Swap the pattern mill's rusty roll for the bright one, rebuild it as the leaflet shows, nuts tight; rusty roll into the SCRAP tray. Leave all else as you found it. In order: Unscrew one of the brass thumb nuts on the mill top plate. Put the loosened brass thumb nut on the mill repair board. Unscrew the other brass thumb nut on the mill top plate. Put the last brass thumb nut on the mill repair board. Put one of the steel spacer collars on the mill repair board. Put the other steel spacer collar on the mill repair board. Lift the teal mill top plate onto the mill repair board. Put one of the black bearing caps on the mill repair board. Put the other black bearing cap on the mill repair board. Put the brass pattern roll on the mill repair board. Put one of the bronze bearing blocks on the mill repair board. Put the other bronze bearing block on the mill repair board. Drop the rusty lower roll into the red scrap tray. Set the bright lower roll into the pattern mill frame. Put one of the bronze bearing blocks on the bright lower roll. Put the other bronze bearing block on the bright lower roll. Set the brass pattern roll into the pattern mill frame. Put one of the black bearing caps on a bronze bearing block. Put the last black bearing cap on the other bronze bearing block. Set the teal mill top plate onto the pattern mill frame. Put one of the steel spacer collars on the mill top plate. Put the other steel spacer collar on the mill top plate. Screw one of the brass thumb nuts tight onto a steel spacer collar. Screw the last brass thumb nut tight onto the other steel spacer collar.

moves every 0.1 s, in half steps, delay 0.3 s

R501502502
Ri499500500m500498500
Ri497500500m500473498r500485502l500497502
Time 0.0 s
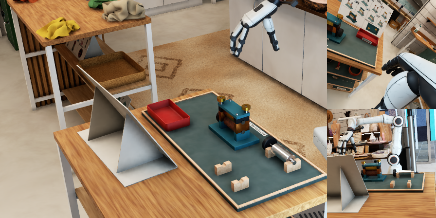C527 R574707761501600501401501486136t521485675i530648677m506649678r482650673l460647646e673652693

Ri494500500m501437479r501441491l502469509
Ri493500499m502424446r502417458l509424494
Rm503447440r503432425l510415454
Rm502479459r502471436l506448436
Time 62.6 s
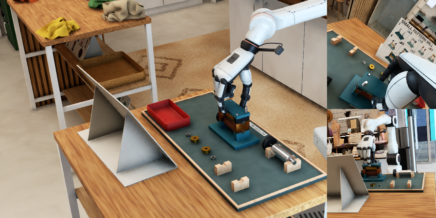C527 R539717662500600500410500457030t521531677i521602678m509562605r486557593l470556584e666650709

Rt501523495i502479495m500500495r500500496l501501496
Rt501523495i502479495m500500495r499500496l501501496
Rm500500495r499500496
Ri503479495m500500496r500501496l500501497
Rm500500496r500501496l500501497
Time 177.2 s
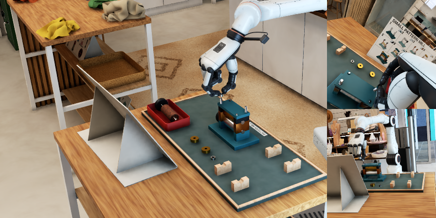C527 R529710672500600501410500456000t524550655i526580657m509564591r485560581l469558574e659650707

R504510503
R502510504
R502512504
R502512504
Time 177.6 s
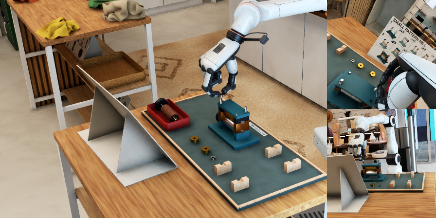C527 R529711672501600501410501456000t524550655i526580657m509564591r485560581l469558574e658650707

R503508501
hold
R502502504
R502502504
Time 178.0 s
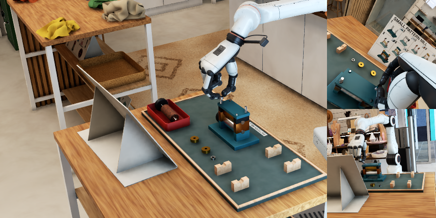C527 R529713672501600501410501456000t524550655i526580657m509564591r485560581l469558574e658650707

hold
R504510503
R502524504
R502528504
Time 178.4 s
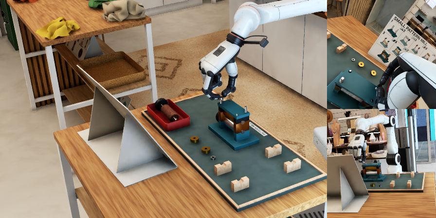C527 R529713672501600501410501456000t524550655i526580657m509564591r485560581l469558574e658650707

hold
hold
hold
Rt501504499i500497499
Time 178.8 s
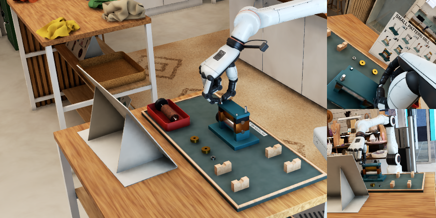C527 R529717672501600501410501456000t524550655i526580657m509564591r485560581l469558574e658650707

R502500504t500501500i500499500
Rt500499500i500501500
R501496502t500498500
R501472497t500497500i500502500
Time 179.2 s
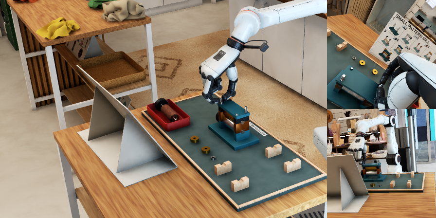C527 R529717672501600501410501456000t524550655i526580657m509564591r485560581l469558574e658650707

R499448485t500494500i499507500m500499505r500499503l500499502
R489452449t500496500i499508500m500499508
R478476414m499500509r500498509l501498507
R473494397500502500500m499500508r500499507
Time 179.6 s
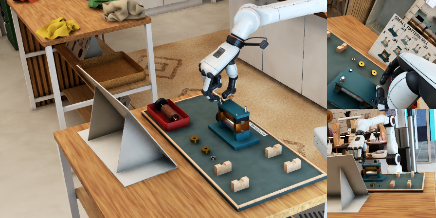C527 R529713672500600501410501456003t524548655i526582657m509563591r485560581l469558574e658650707

R474502394m500499506r500499506l501500504
R475514396m500500503r500500503l501500502
R476532402m500500502r500500503l501500502
R481560420l500500502
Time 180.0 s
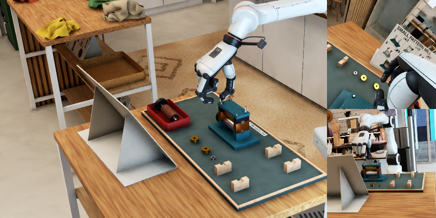C527 R524708653501600501410501457010t524544655i525589657m509562602r486557590l469556581e651650705

R485586440l500500502
R491602464
R496606479l501499501
R500592491
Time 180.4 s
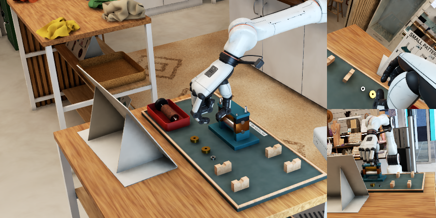C527 R519717633501600502410502457010t524545655i525589657m509562605r486557593l469556583e640653698

R501574497
R501540502
hold
hold
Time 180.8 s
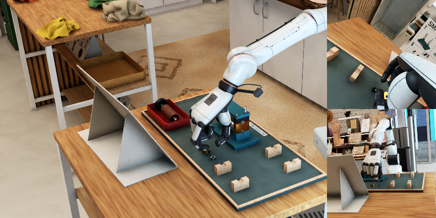C527 R518738628501600501410501457010t524545655i525589657m509562605r486557594l470555585e635654695

hold
hold
R504514503
R504526503498500501500
R502526504
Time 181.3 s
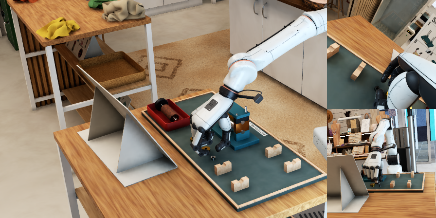C527 R518741628500600501410500457010t524545655i525589657m509562605r486557594l470555585e635654694

R502516504
hold
hold
R501502502
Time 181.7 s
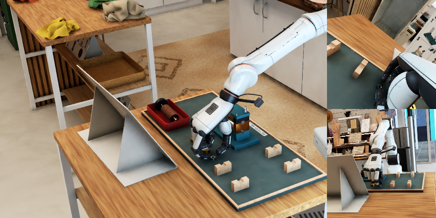C527 R518745629500600500410500457010t524545655i525589657m509562605r486557594l470555585e634655694

Rt500505500i500494500
hold
Ri500494500
Rt500503499i501494499
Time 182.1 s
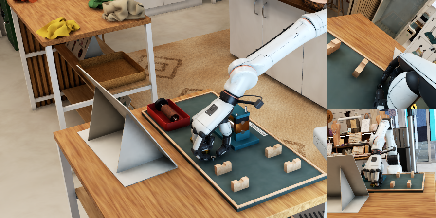C527 R518746629500600500410500457010t524545655i525589657m509562605r486557594l470555585e634655694

Ri501494499
Rt500503500i501494500
Rt500500499i500499499
Rt500502498i500497498m500500497r500500497l500501497
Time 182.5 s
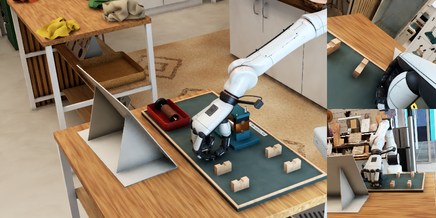C527 R518746628500600500410500457001t524550655i526582657m509562605r486557594l470555585e634655694

Rt500503498m500500495r500500496l501500496
Rt501504499i501496499r500500496l501501496
Rm500500495r500500496l501501496
Rm500500496r500500496
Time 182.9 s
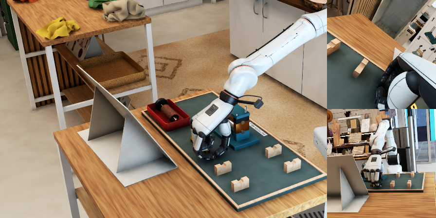C527 R518746628500600500410500457000t524550654i526580657m509562604r486557593l470555584e634655694

Rt500505498m500500496r500501496l500501497
R504490503m500500496r500501496l500501497
R504468503m500500496r500501496l500501497
R502438504
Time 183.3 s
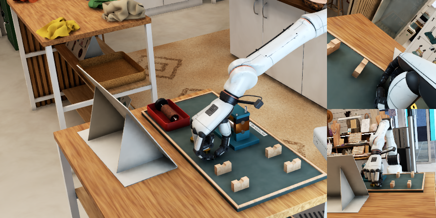C527 R518746629500600500410500457000t525550655i527579657m509562598r486557587l470557578e634655694

R502410504t501504498m500501498r500502498l500501498
R508396507
R514392511
R524396521
